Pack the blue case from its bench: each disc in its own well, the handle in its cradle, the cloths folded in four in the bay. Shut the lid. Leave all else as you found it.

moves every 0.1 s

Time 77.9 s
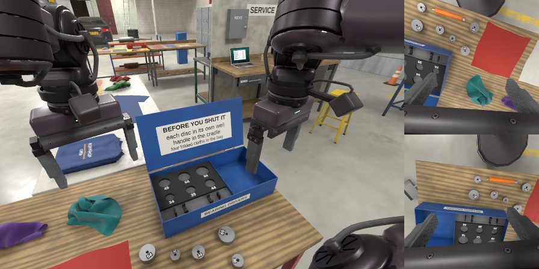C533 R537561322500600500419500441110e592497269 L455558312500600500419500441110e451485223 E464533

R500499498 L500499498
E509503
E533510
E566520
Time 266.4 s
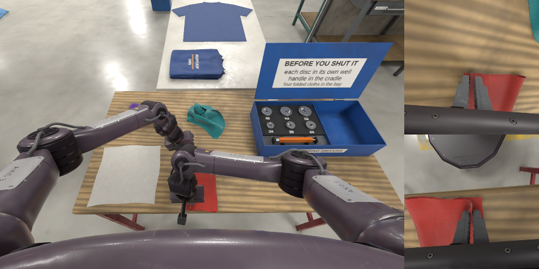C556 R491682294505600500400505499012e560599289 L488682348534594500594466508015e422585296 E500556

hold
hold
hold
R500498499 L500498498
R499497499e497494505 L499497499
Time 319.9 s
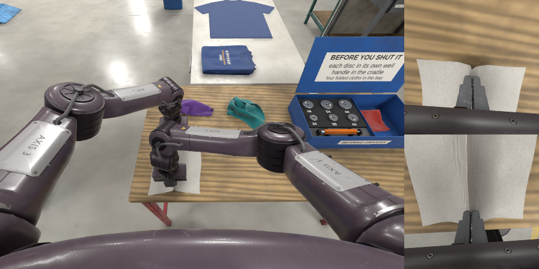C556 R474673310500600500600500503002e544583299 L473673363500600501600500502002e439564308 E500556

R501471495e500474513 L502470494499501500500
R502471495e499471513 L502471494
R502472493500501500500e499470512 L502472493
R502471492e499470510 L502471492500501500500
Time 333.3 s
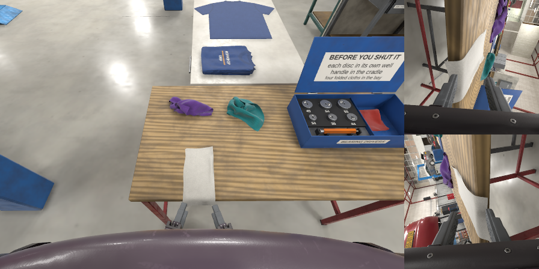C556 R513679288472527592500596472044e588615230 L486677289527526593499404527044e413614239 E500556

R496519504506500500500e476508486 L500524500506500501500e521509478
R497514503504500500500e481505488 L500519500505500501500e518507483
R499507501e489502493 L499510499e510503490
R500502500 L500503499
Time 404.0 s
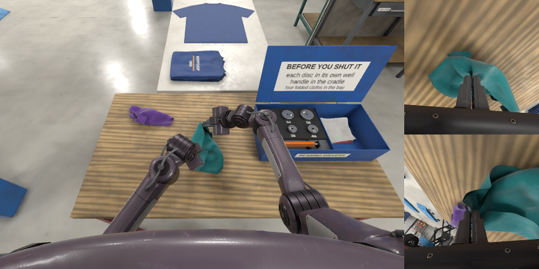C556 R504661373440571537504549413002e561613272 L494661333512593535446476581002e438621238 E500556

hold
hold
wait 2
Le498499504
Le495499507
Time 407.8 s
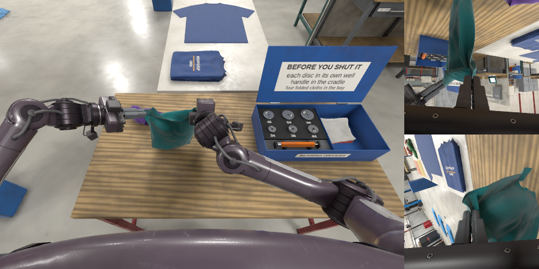C556 R500618356488558581495581441002e586604275 L452619354576547545453492588002e387591249 E500556

R501497497501501500500
hold
hold
hold
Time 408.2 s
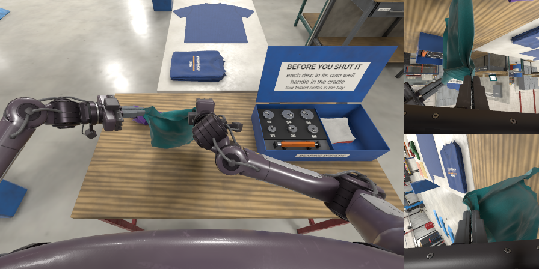C556 R500618356488557581494581442002e586603277 L452618354576547545453492588002e387591249 E500556

hold
hold
hold
R502499499 L502499499
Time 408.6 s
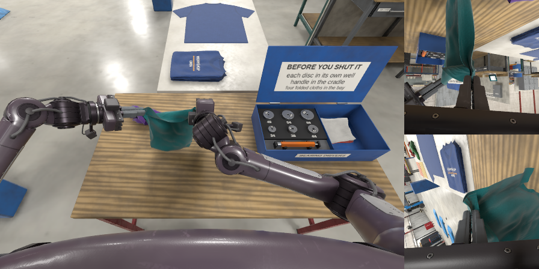C556 R500618356488557581494581442002e586603277 L452618354576547545453492588002e387591249 E500556

hold
R501500499
hold
hold
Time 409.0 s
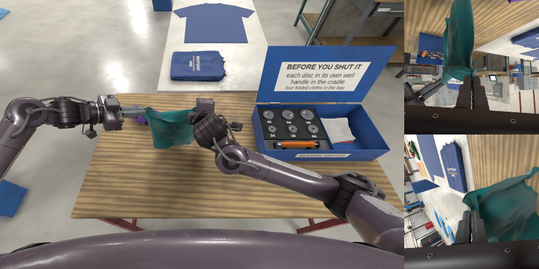C556 R500618356488557581494581442002e586603277 L452618354576547545453492588002e387591249 E500556

hold
hold
hold
hold
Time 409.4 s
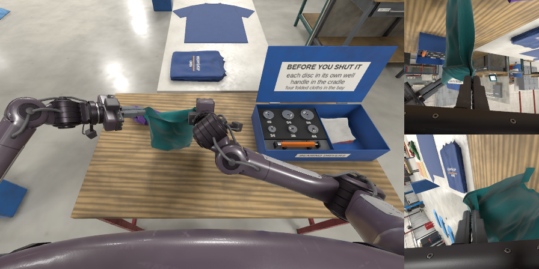C556 R500618356488557581494581442002e586603277 L452618354576547545453492588002e387591249 E500556

hold
hold
hold
hold
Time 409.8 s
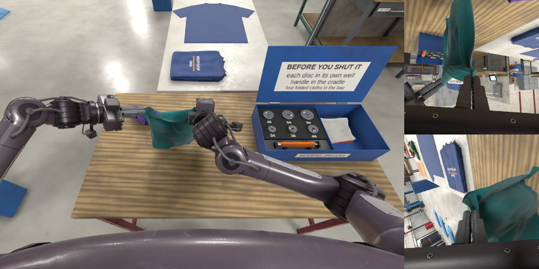C556 R500618356488557581494581442002e586603277 L452618354576547545453492588002e387591249 E500556

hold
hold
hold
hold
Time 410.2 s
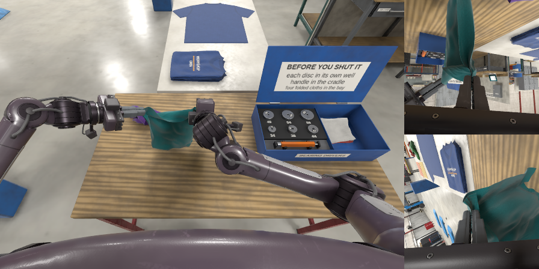C556 R500618356488557581494581442002e586603277 L452618354576547545453492588002e387591249 E500556

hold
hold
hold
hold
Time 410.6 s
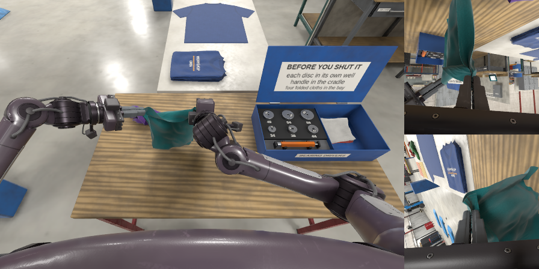C556 R500618356488557581494581442002e586603277 L452618354576547545453492588002e387591249 E500556

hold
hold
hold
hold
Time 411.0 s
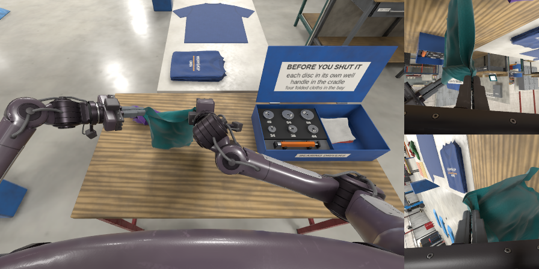C556 R500618356488557581494581442002e586603277 L452618354576547545453492588002e387591249 E500556

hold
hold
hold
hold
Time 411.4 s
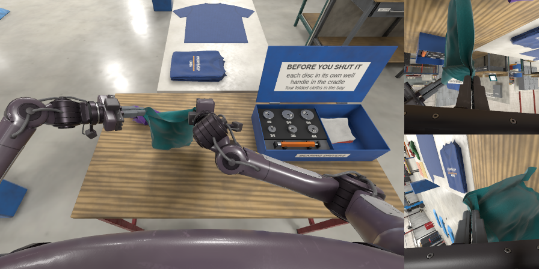C556 R500618356488557581494581442002e586603277 L452618354576547545453492588002e387591249 E500556

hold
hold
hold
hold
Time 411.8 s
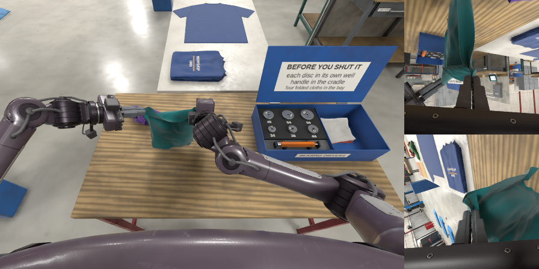C556 R500618356488557581494581442002e586603277 L452618354576547545453492588002e387591249 E500556

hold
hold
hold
R501500498499500499500 L500500498500502500500
R502500497498501498500 L497500499499504500500
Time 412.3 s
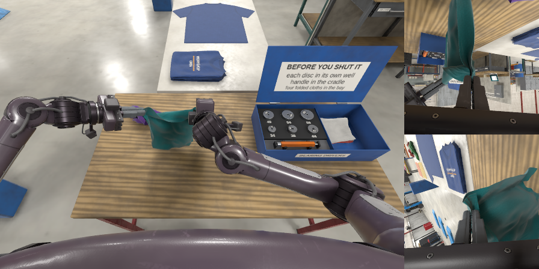C556 R500618356489558580495580441002e586603277 L452618354577547543455493589002e387591250 E500556

R502501497496501498500 L495501500499506500500
R502502497495501497500 L495502500499508500500
R502502497496501498500 L495501499500507500500
R501500498498501498500 L496500499500505500500
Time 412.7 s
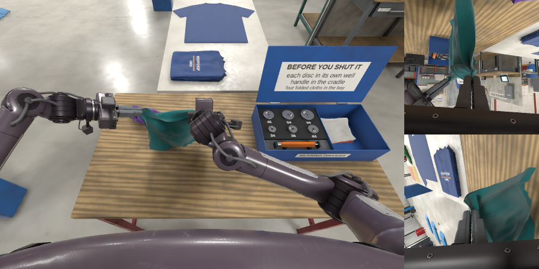C556 R501619355492564577497577436002e584604276 L449619355581547535464493593002e387588255 E500556

hold
R501498498500500500500
L501499498500500500500
hold
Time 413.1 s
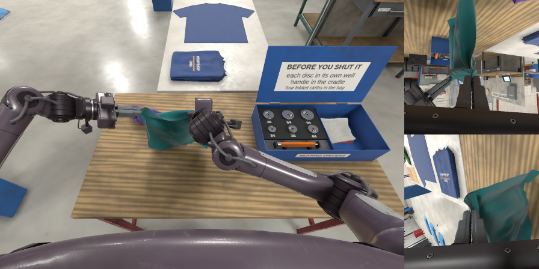C556 R501619355493564576497576436002e583604277 L449619355582547534465494594002e387588256 E500556

hold
hold
hold
hold
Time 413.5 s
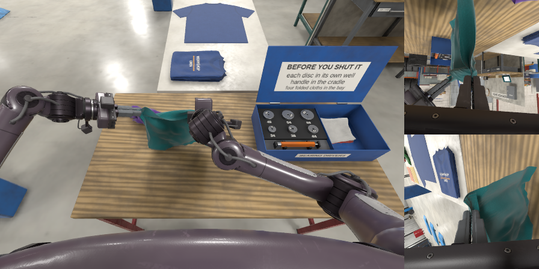C556 R501619355493564576497576436002e583604277 L449619355582547534465494594002e387588256 E500556

hold
hold
hold
hold
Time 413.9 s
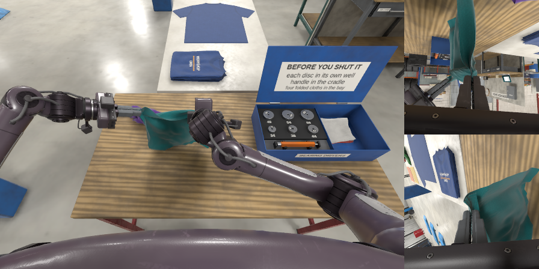C556 R501619355493564576497576436002e583604277 L449619355582547534465494594002e387588256 E500556

hold
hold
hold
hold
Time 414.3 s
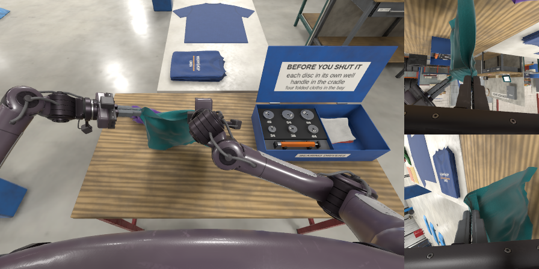C556 R501619355493564576497576436002e583604277 L449619355582547534465494594002e387588256 E500556

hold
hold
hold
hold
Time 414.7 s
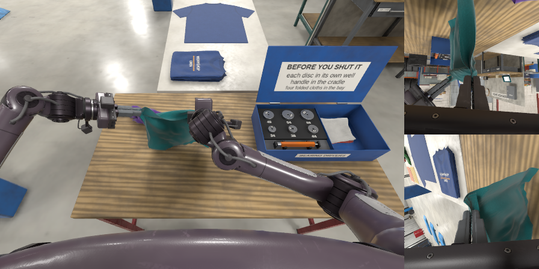C556 R501619355493564576497576436002e583604277 L449619355582547534465494594002e387588256 E500556

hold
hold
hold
R498503504499500500500 L498499504502501502500
R494507510498500500500 L494499509504502503500
